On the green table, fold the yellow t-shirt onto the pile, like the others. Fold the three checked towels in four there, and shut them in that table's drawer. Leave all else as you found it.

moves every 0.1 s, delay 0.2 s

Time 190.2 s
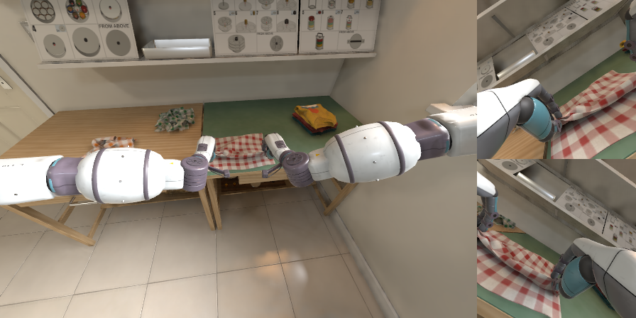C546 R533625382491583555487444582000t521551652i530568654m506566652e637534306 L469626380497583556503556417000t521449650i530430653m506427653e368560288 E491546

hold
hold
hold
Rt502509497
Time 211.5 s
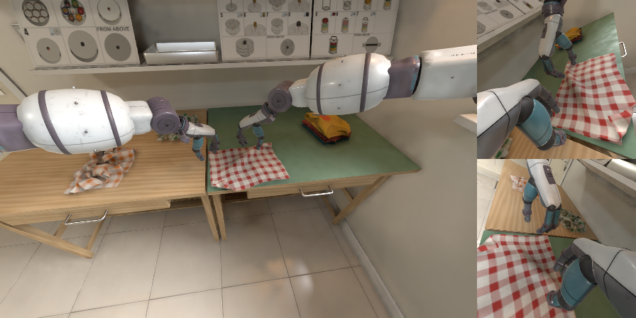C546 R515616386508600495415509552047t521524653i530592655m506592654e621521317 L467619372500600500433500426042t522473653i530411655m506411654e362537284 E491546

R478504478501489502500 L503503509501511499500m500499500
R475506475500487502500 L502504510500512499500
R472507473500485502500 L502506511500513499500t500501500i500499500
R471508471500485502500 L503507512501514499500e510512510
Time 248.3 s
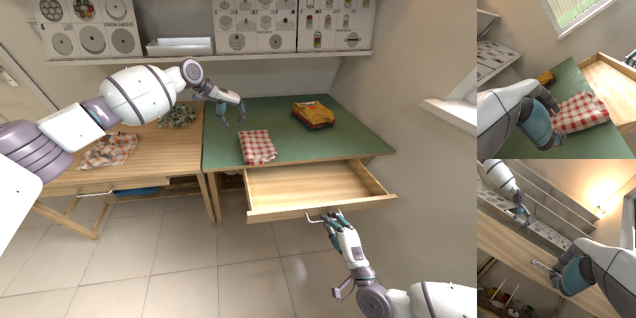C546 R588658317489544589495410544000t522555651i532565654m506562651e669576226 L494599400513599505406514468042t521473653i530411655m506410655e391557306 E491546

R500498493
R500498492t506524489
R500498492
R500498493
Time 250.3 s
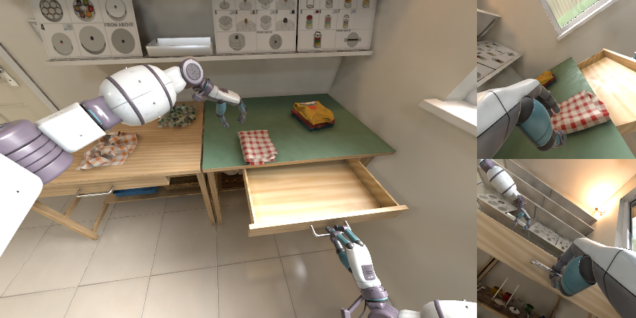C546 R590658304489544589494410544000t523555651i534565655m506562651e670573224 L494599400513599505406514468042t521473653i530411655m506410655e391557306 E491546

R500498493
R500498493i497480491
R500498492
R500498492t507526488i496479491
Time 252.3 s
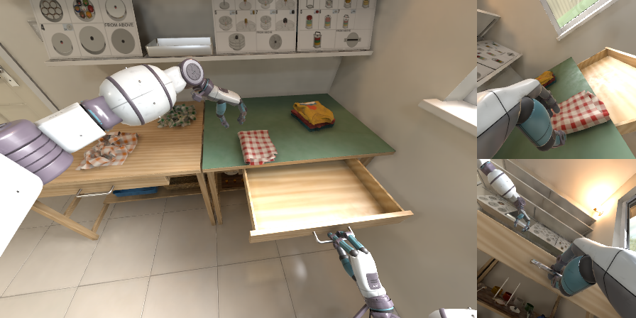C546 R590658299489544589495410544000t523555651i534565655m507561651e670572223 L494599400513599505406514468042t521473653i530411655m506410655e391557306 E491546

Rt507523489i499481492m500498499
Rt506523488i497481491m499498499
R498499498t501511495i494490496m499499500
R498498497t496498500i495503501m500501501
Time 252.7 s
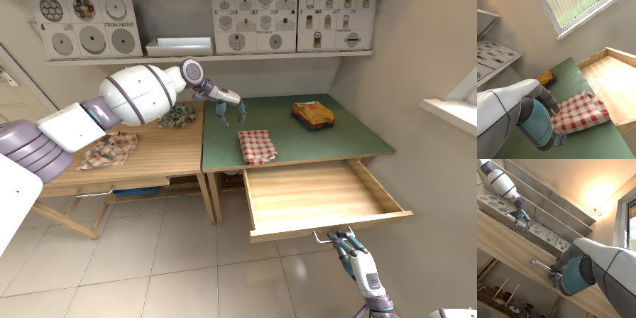C546 R591658300489544589495410544000t524555651i539563654m507561651e670572223 L494599400513599505406514468042t521473653i530411655m506410655e390557306 E491546

R499497497t497497500i497506502m500502501
Rt498497500m500503500
R501498498501500500500t499499499
Rt499500499i499501500
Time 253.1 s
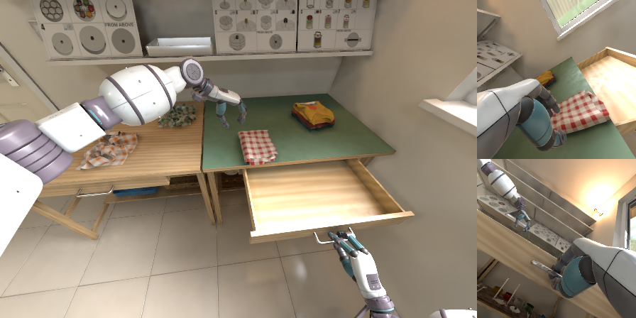C546 R590657299489544589495410544000t521552652i535567656m506561652e670572223 L494599400513599505406514468042t521473653i530411655m506410655e391557306 E491546

Rt500498499i499504499m501504500
Rt500492501i499510500m500510502
Rt500486502i499511500m500513503
Ri498508500
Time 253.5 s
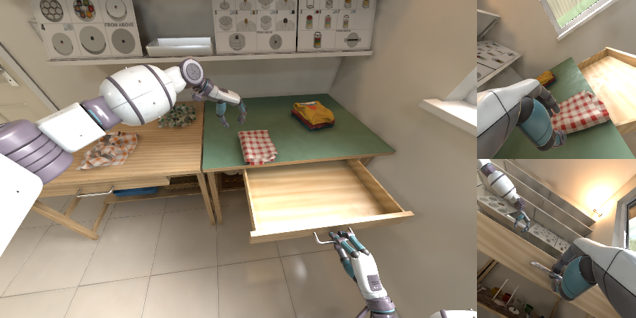C546 R591657299489543589495410543000t521549651i534570655m506565651e670571223 L494598400513599505406514468042t521473653i530411655m506410655e391557306 E491546

Rt500494501i497503499m500506501
Ri498500499
R500498495499501500500t501499500i498501499m500503500
R501495487t501496500i499504500m500506500
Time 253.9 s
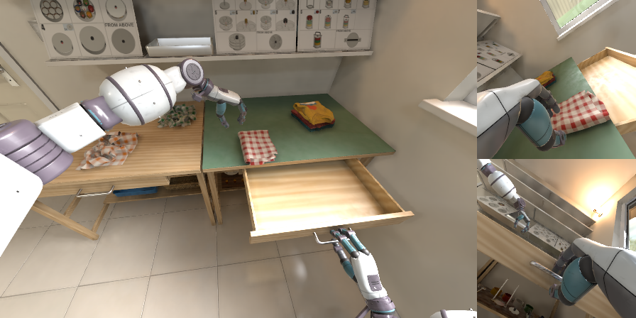C546 R591657299489543589495410543021t521537653i531579655m506577654e670571223 L494598400513599505406514468042t521473653i530411655m506410655e391557306 E491546

R501493483499500500500t500497500i499503500m500504500
R501491486498500500500t500495500i500505500m500506500 L500499500500501500500
R501489492t500498500i500502500m500502500
R501486496t500496500i500504500m500504500
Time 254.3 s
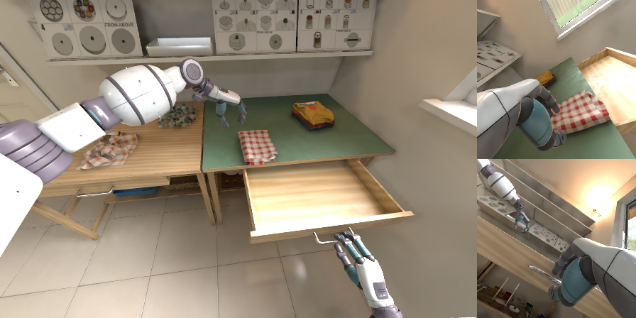C546 R591655293489545589495411545027t521534653i530582655m506582654e671569223 L494598400513599505406514468042t521473653i530411655m506410655e391557306 E491546

R500483499499499499500m500502500 L500501501
R499480501m500502500
R500478501500499500500i500501500 L500500500
R500478500500499501500
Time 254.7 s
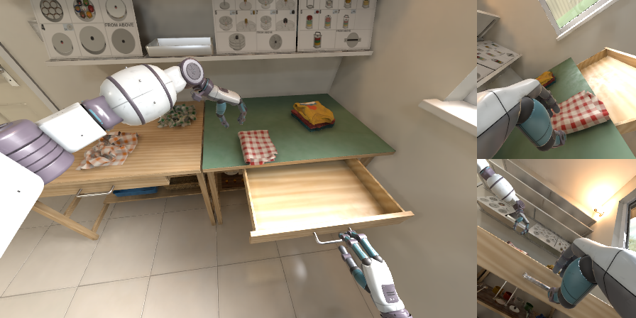C546 R591648292489547588494412546035t521530653i530586655m506586654e672561227 L494598400513599505406514469042t521473653i530411655m506410655e391557306 E491546

R500480500500499500500
R500483501500499500500
R499486503
R498489507
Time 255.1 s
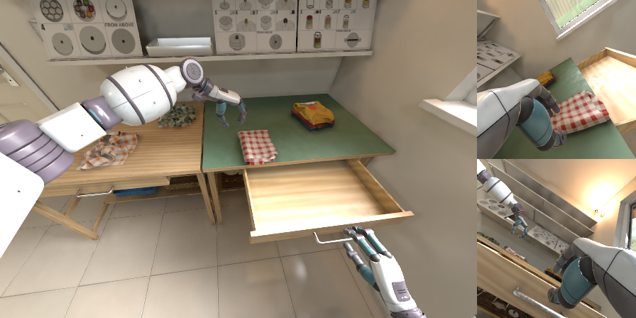C546 R591639292488547587493412547036t521530653i530586655m506586654e673552234 L494598400513599505406514469042t521473653i530411655m506410655e391557306 E491546

R498490512
R497491517
R496492521
R495492525
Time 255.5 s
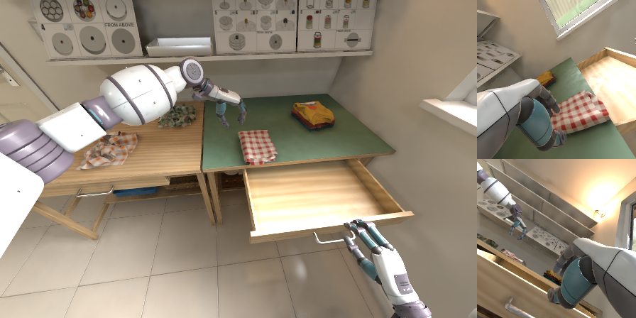C546 R591634296488547587493412547036t521530653i530586655m506586654e673547238 L494598400513599505406514469042t521473653i530411655m506410655e391557306 E491546

R494492527
R494493528
R494494528
R495494527
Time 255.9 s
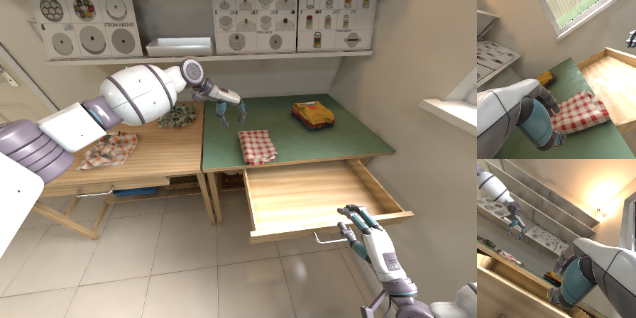C546 R588631307488547587493412547036t521530653i530586655m506586654e673545240 L494598400513599505406514469042t521473653i530411655m506410655e391557306 E491546

R495495526
R494495526
R494495526 L500500501
R494495527 L500500502
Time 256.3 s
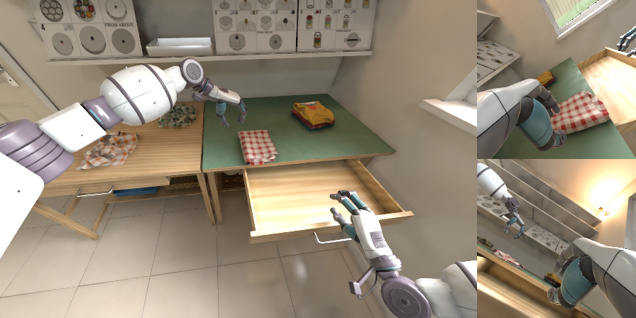C546 R586628317488547587494412547036t521530653i530586655m506586654e673546240 L494598400513599505406514469042t521473653i530411655m506410655e391557306 E491546

R493496528499499499500 L500501502
R493496528 L500501502
R493495529 L499501503
R493496530499499500500 L499501503
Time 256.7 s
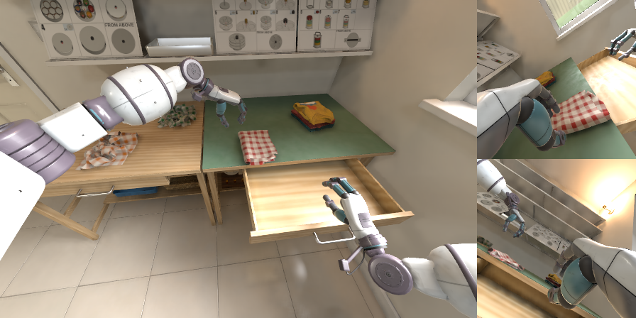C546 R583626331487548587492412547036t521530653i530586655m506586654e673550239 L494599401513599504406514469042t521473653i530411655m506410655e392558306 E491546

R492496531499498500500 L500501503500501500500
R491496531499498500500 L500501503
R491497531499498500500 L500502504
R491497530499498500500 L499502504
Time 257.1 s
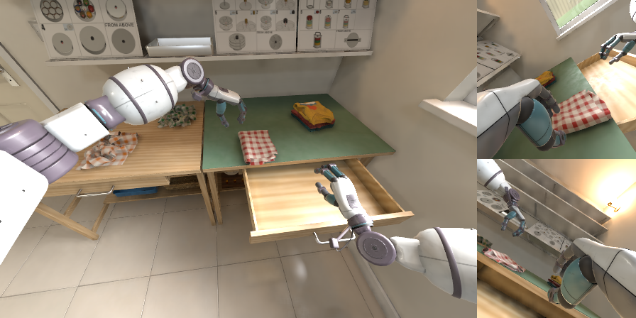C546 R580624345486549586492413548036t521530653i530586655m506586654e672556238 L494599402514599504406514470042t521473653i530411655m506410655e393558307 E491546

R491497530499498500500 L499502504500501500500
R491497529498498500500 L499502504
R490496528498498500500 L500502505500501500500
R489496528498498499500 L500502505
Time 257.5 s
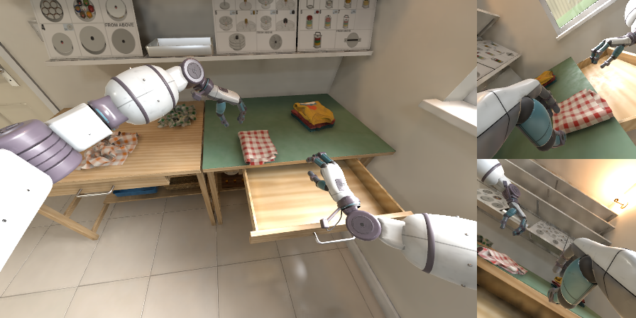C546 R575623358484550585490414550036t521530653i530586655m506586654e670567237 L494600404514599504405514471042t521473653i530411655m506410655e394558307 E491546

R488497526498497499500 L500503505500501500500
R488497525498496500500 L500503505
R485496524498495500500 L500504506500501500500
R481496524498492499500 L501505507
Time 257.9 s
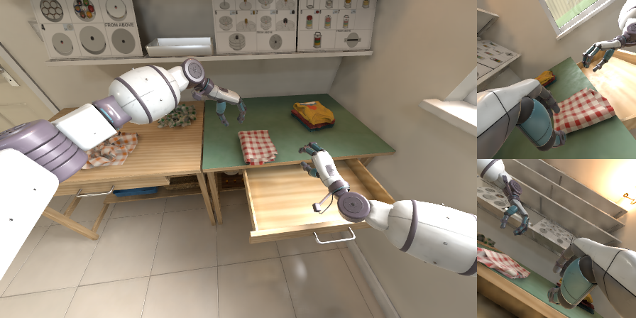C546 R570622370481553582488415552036t521530653i530586655m506586654e667577239 L494601406514599504405514472042t521473653i530411655m506410655e396559308 E491546

R483497518498492499500 L501504506500501500500
R492498509 L501502503
hold
L500499499
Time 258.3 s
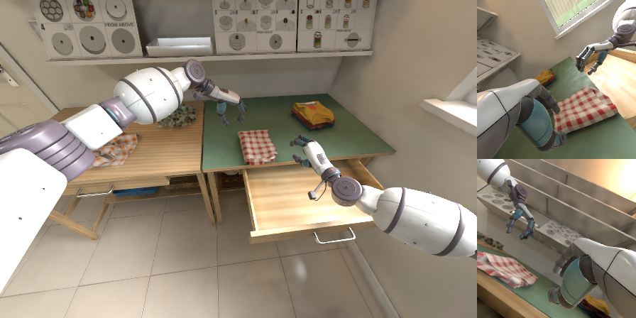C546 R563620379474556579482417553036t521530653i530586655m506586654e663584244 L494603408514599503405514474042t521473653i530411655m506410655e399560310 E491546

hold
hold
hold
R500502500
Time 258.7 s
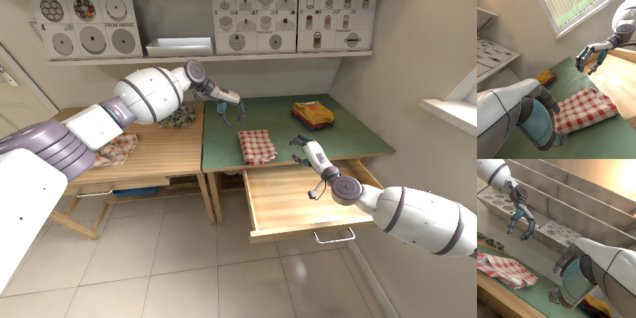C546 R563620379474556579482417553036t521530653i530586655m506586654e663584245 L494602408514599504405514473042t521473653i530411655m506410655e400560310 E491546

L499500500
hold
R501500501
hold
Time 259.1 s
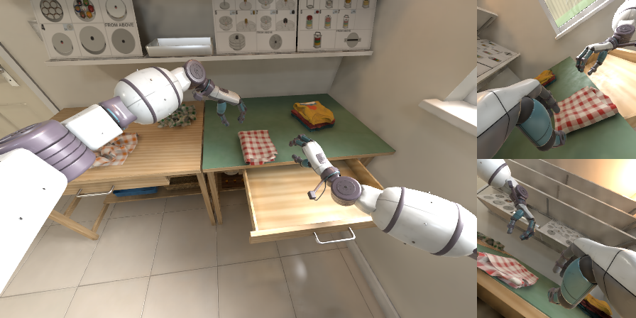C546 R563620379474556579482417553036t521530653i530586655m506586654e663584245 L494602408514599504405514473042t521473653i530411655m506410655e399560310 E491546

R498499502499499500500 L501501501
R487497509498493499500 L502503504501501500500
R476495517497487499500 L504506508
R471495520496484498500 L505508510500502499500
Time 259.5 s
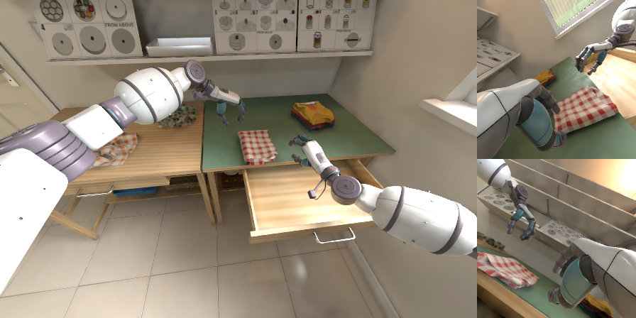C546 R562620380472557578481418553036t521530653i530586655m506586654e663584245 L494603409514599504405514474042t521473653i530411655m506410655e400560310 E491546

R470496519495483498500 L505509509
R471496516495483498500 L504508508
R472495511495483497500 L504507506501501500500e510501505
R475496506495485496500 L504507505e507499503
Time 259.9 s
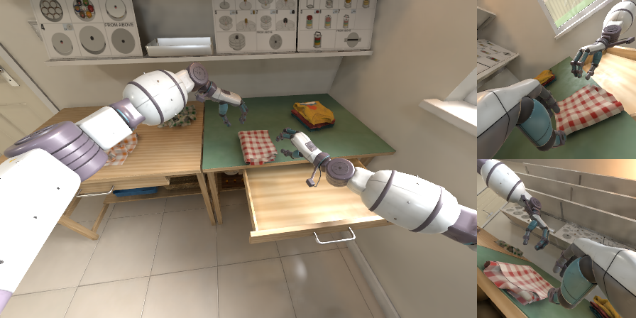C546 R549619387457562566466422552036t521530653i530586655m506586654e658588253 L496606412515599503404515476042t521473653i530411655m506410655e405562312 E491546

R478497503495486496500 L504507504500501500500
R480499500495487496500 L504506503
R481499499495487496500 L504505502
R482499499495488495500 L503505501
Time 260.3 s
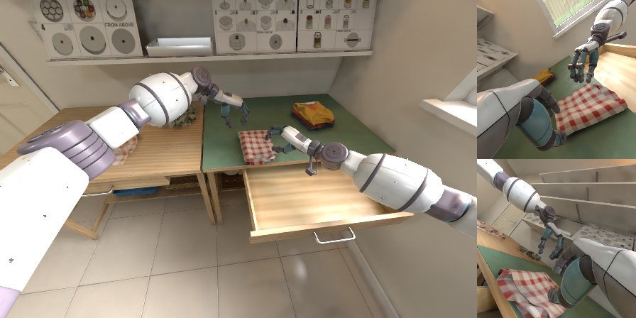C546 R538618389448569551451427548036t521530653i530586655m506586654e655587264 L498609414515599503404516478042t521473653i530411655m506410655e409562313 E491546

R482499499495488494500 L503505501
R483498499496489494500 L503505502500501500500
R484499499495489494500e492488522 L503505502
R485499499495490493500e491488523 L503505501
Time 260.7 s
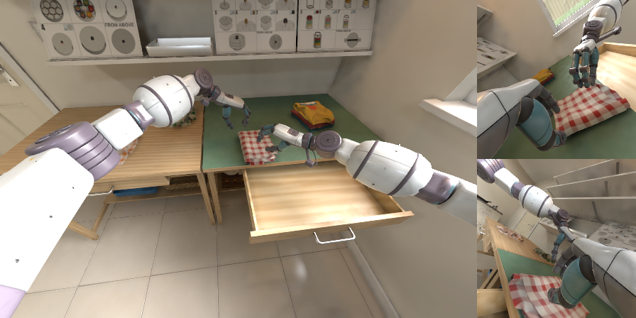C546 R530618388446576537437435543036t521530653i530586655m506586654e652583274 L499611415515599503404516478042t521473653i530411655m506410655e411564314 E491546

R485498500496490492500e489491522 L503505501
R486499499496490492500e488493521 L503504501
R487498500496490493500e487493521 L502503501
R487500500497491492500 L502505501
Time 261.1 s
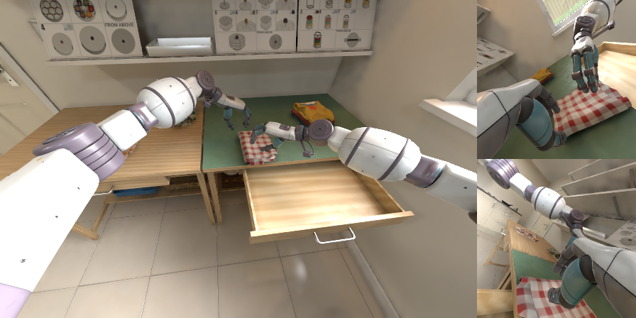C546 R523617387450583524425445536036t521530653i530586655m506586654e648579283 L501614416515599503404516479042t521473653i530411655m506410655e413565314 E491546

R488499500497492492500 L502505501
R489499500497492492500 L502504501
R491499500498492492500 L502504501
R491499500498493492500 L502504500
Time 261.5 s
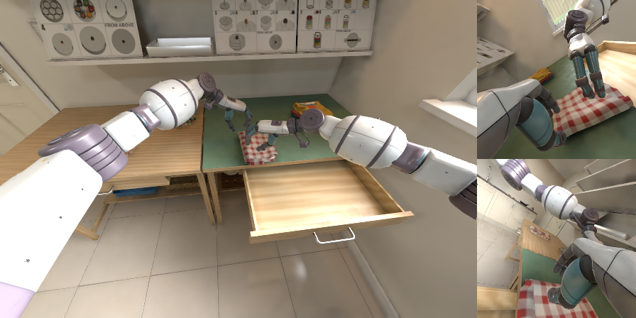C546 R518618387458590513415455528036t521530653i530586655m506586654e642576292 L502616416515599503404515478042t521473653i530411655m506410655e414566315 E491546

R493499500498493492500 L502504500
R493499500498493493500 L502504500
R494500500498494493500 L502504500
R494501499499494492500 L502504500
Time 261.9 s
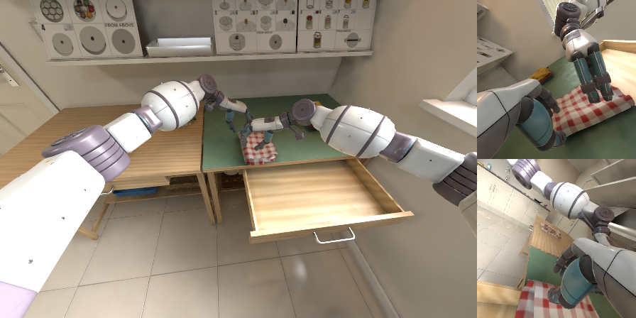C546 R515618386466594507408465520036t521530653i530586655m506586654e636574299 L502617416515599503404516478042t521473653i530411655m506410655e415566315 E491546

R494501499499494492500 L501504500t500499500i500501500m500501500
R494501499499494492500 L501505500
R495502499499495492500 L501505500
R495503498499495493500 L501504500
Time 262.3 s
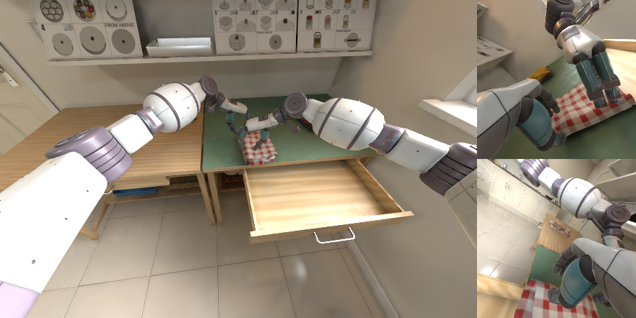C546 R513618386477597502403477510036t521530653i530586655m506586654e631572305 L503619416515599503404516479042t521473653i530411655m506411655e416567315 E491546

R495503498500495493500 L501503500
R496503498500495492500 L501503500
R495502499500496492500e489490512 L501504500i500501500m500501500
R496503499500496492500 L500504501
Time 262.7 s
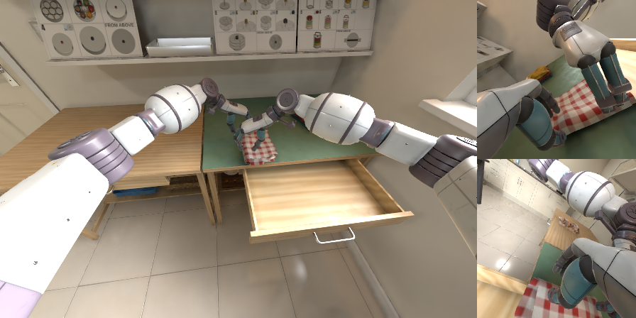C546 R511620385488599500401488503036t521530653i530586655m506586654e626570310 L504621416515599503404516479041t522473653i530411655m506411655e417568315 E491546

R496504498500496493500 L500504501t500499500
R497504498500496493500 L501503500
R498504498500496493500 L501503500
R497504498500496493500 L501503500
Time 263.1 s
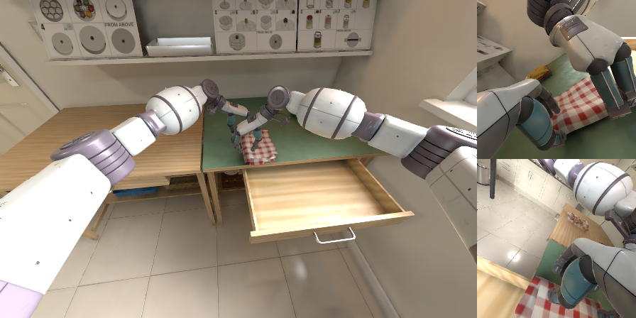C546 R510621384499600500400499497036t521530653i530586655m506586654e621567315 L504622416515599503404516478040t522472653i530412655m506412655e417569315 E491546

R497504498501496492500 L500504500t500499500i500501500m500501500
R498503498501497492500 L500504500t500498500i500503500
R498503498501497493500 L501503500t500499500i500501500
L501502500
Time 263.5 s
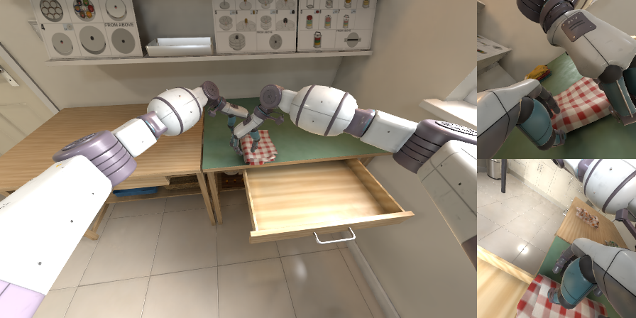C546 R509622383510599501401510491036t521530653i530586655m506586654e617565318 L504624416515599503404516478038t522472653i530413655m506413655e418570314 E491546

hold
R501500500
hold
hold
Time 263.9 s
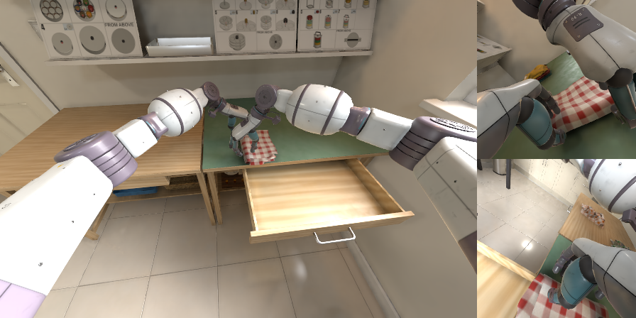C546 R509623383515599502402515489036t521530653i530586655m506586654e614564320 L504625417515599503404516478037t522471653i530414655m506413655e418570314 E491546

hold
hold
R500499500
R500499500500500499500
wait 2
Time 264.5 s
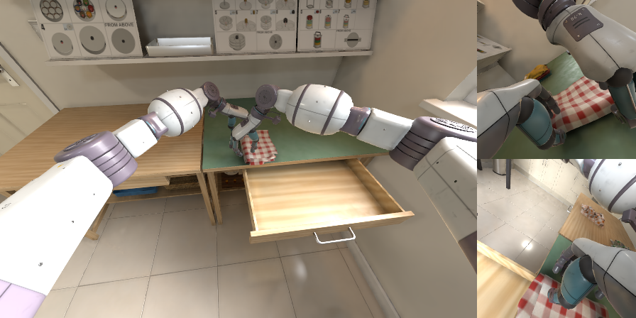C546 R509623383515599501402515489036t521530653i530586655m506586654e614564320 L504625416515599503404516479037t522471653i530414655m506413655e418570314 E491546

hold
R499503500 L500503500
R499506499 L499506500501501499500
R498509499 L499509499
R498510500500500499500 L499510499500500499500e499503498
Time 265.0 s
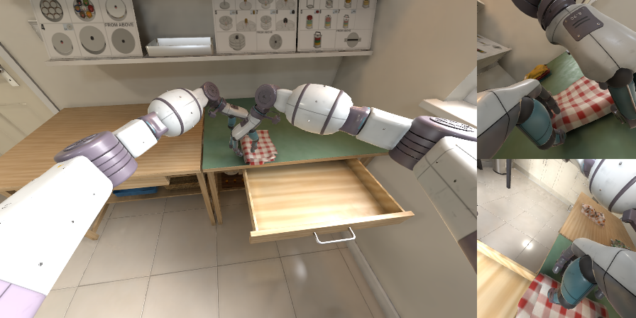C546 R509623383516599502402516489036t521530653i530586655m506586654e614564320 L504625417515599503404516479037t522471653i530414655m506413655e418571314 E491546

R499510500 L499509500
R499508500 L498507500
L500505500500500499500
L500501500
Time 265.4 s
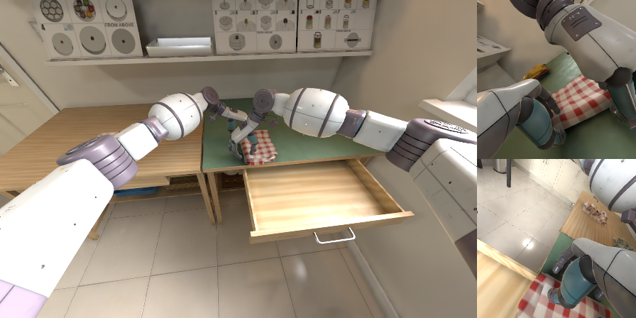C546 R509628383517599501402517489036t521530653i530586655m506586654e613565320 L504629416517599504404517479037t522471653i530414655m506413655e418573314 E491546

R500500500
hold
hold
hold
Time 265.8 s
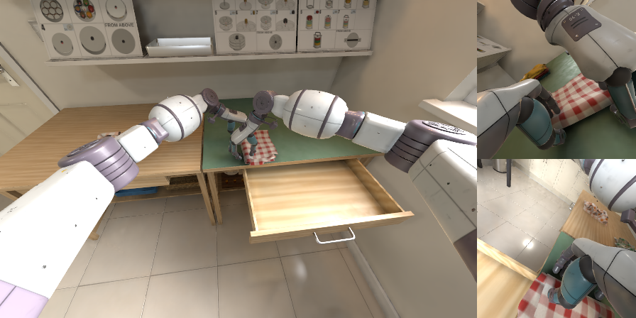C546 R509629383517599501402517489036t521530653i530586655m506586654e613566320 L504630416518598504404518479037t522471653i530414655m506413655e418574313 E491546

L500501500
R500501500 L500502500
R500502500 L500502500
R501503500 L501502500
R501503500t500501500i500499500 L501502501t500501500i500501500m500501500
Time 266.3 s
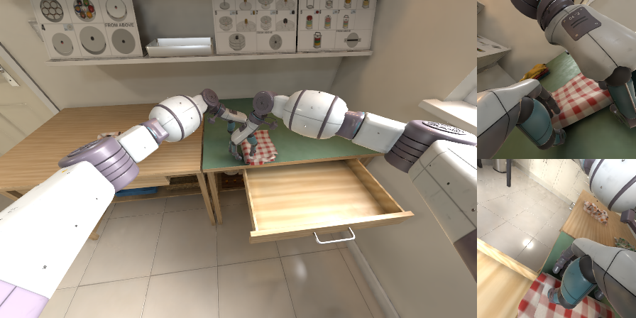C546 R509629383517599501402517489036t521530653i530586655m506586654e613566320 L504631416517598504404518479037t522471653i530414655m506413655e418574313 E491546

R502502500t501506499i500496499m500498499 L502503501t500496499i500504499m500502499
R502501500t500503500i500497500m500497500 Lt500492499i500506499m500503499
R502501501t500502500i500499500m500499500 L503502500t500486497i500509498m500505498
R502501501t500505499i500497500m500499500 Lt500489498m500504499
